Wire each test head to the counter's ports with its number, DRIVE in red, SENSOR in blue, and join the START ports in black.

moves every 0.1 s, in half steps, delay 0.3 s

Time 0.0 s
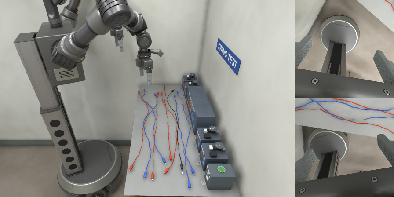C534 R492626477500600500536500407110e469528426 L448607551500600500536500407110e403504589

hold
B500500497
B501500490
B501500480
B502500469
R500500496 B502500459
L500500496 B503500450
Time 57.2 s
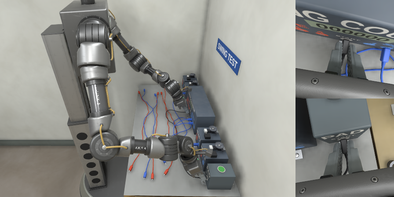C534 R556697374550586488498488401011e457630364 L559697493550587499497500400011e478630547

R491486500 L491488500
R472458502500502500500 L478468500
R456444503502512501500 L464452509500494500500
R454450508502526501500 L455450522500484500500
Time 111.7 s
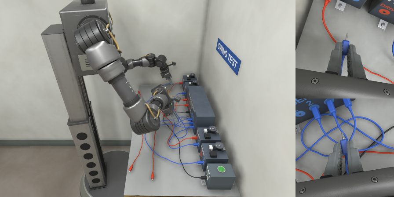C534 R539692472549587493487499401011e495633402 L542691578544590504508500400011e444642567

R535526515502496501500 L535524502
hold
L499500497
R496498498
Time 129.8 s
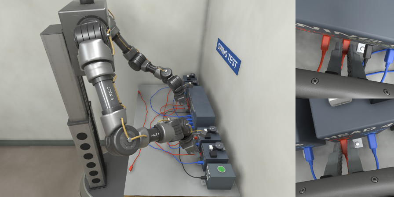C534 R557697406550587499497500400011e473624361 L559697503542591499497501400011e477631550

hold
hold
R497500501500500500511 L497500501500500500511
hold
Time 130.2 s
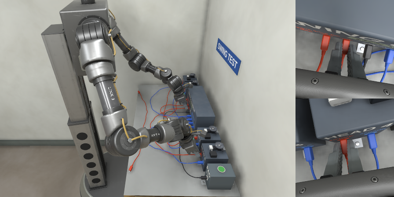C534 R557697406550587499497500400011e473624361 L559697503542591499498500400011e476631550

L496500500
hold
hold
hold
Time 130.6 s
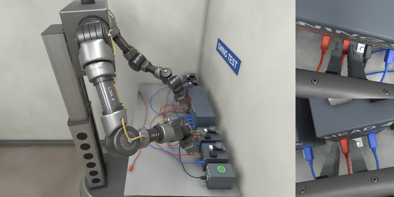C534 R557697406550586499497500400022e473624361 L559697503543590499498500400021e476631551

R491486500 L490486502
R473462500 L472460502e480510517
R455448500500508500500 L453446510500492504500e466520519
R442452500500520500500 L441452524501478507500
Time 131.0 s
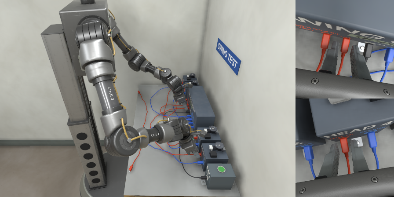C534 R557697406550587499497500400022e473623361 L559697503542591499498500400022e476631551

R440468499500532500504e466506497 L440472535501466512504
R445482497500538500500e466512505 L445486540500460513500
R453496497500540500500e472516511 L452498539497460514500
R455504496500540500500e476516513 L454504538497460514500
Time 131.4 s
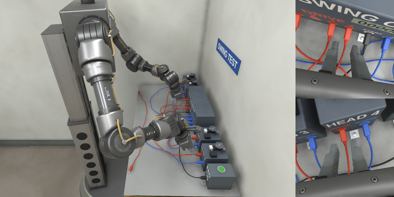C534 R548688405550587495489500401022e467622358 L550688506540592502506500400022e468635553

R454506497500538500500e484510510 L456506539496460512500
R456504498500538500500e492504507 L456504539496460512500
R457504497500538500500e500502504 L456506539496460509500
R457506497500540500500e502502505 L456506539496460509500
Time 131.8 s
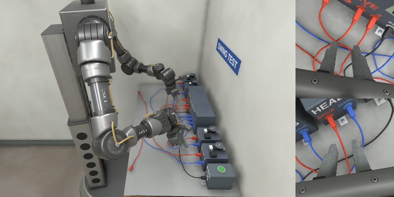C534 R539688405547587482464500407026e462625359 L541688513530595510532500405026e460639551

R455508496500540500500 L455508540496460507500
R453508497499538502500 L455508542496460507500
R453506495499538502500 L453506541496460507500
R453506497500538500500 L452506543496460504500
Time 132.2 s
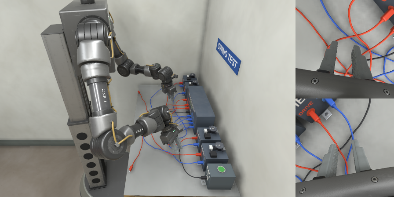C534 R530689404541587471441501419026e462626360 L532689520521597513555500417026e453642551

R453506497500538500500 L450506542496460504500
R451506496498538499500 L451508545496458503500
R451508496500540500500 L451508545498458504500
R448508497500540500500 L448508546499458502500
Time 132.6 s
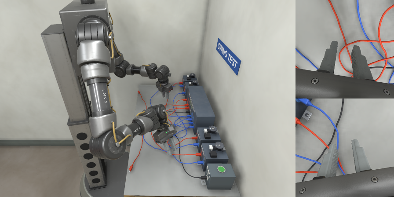C534 R521690403532587462423501436026e460627362 L523690528513598515575500434026e445644553

R448508497499538502500 L446508545499460502500
R448506497499538502500 L447506548500460500500
R446506496500538500500 L446506549500460500500
R445506497500540500500 L443508552503460499500
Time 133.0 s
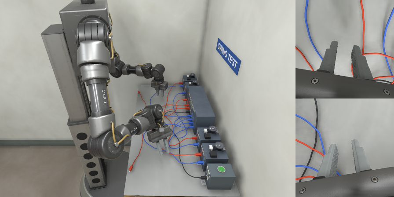C534 R512691402521587455409501459026e457629364 L513691537507598516590500457026e436645557

R442508496500540500500 L440508553503460499500
R442508496500538500500 L440508553505460498500
R437508496500538500500 L436506557507458499500
R435506497500538500500 L435506559511460501500
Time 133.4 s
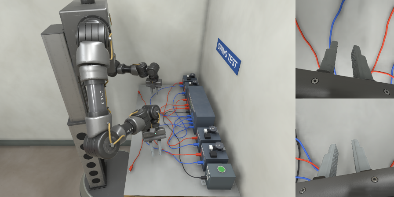C534 R502693401508587451401500483026e452631366 L503693546503598518598500483026e426645563

R429508494499538502500 L431506562514462503500
R428508493499538502500 L429506563516464504500
R425508494500538500500 L430506561516464504500
R428506496498536499500 L438506554514468503500
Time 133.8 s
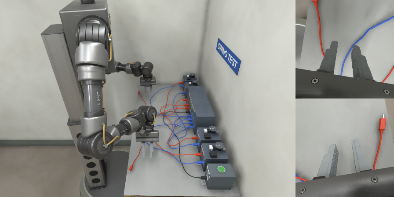C534 R490694400496587451400500509026e445631367 L490694557498597523600500510026e417643572

R445504497498526499500 L455504540512478504500
R472504497 L476502522
R492502498 L495500506
hold
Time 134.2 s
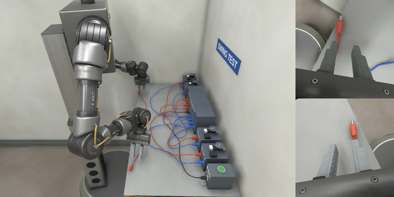C534 R476695399484587453405500532026e437630366 L477695568490595531595500532026e411639581

L503500499500500500500
R498502499 L500502500
R496516491 L497518505500496500500
R491532482502498501500 L495536511500494500500
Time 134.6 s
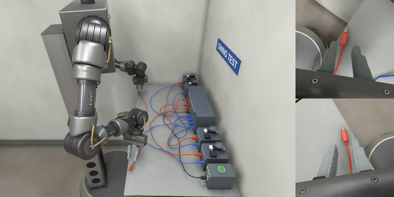C534 R474696399483587453406500535026e436630366 L476695569488594532594500534026e411639582

R489540477 L494544513
R491538478500498500500 L495540511
R493530483 L496532509
R495522488 L496524507
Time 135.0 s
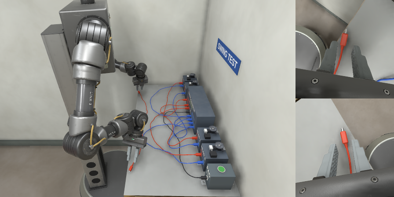C534 R473700397482587453406500535026e434630366 L475700571487594532593500536026e410639581

R496512494 L497514505
hold
hold
R503500499500500500474 L500498500500500500474
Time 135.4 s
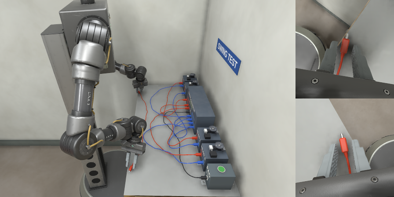C534 R471705393483587453406500534026e433629366 L474705572487594532593500537026e409639580

hold
L500500500
hold
hold
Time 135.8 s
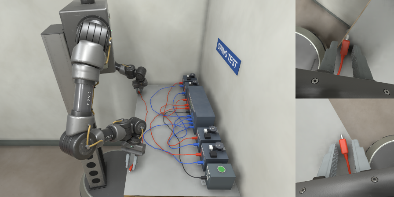C534 R471705393483587453406500534025e433630366 L474706572487594532593500537019e409639580

hold
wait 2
R507478499500486500500 L505480498500514500500
R515456501501472498500 L513460500500526500500
R530444506499460497500 L524446501500536500500
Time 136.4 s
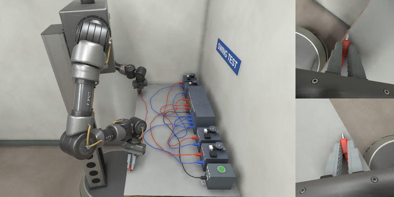C534 R471705393483587453406500534011e433630366 L474706572488594532593500537011e409639580

R539452517499460497500 L534452499500538500500
R555464529499458497500 L546462498500540500500e516502499
R566474542501460498500e550512511 L558472495500540500500e525508490
R581484553501458498500 L570482494497538501500e537510485
